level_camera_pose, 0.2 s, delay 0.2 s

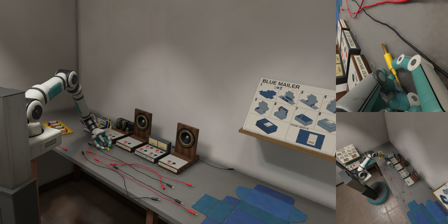R -338 774 1554, 68 56 -46, -5 67 74, 26, tips 0 23 110, 14 -6 146, -16 -18 82, -11 11 146, -16 -5 147. Base. Camera 787, 3 30 95, 100 -9 0
R415693638568556454495567574026t500500500i500500500m500500500r500500500l500500500 B500500500

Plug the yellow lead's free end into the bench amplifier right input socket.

R415694638568557454495567574031t500505490i506507503m504502511r505509502
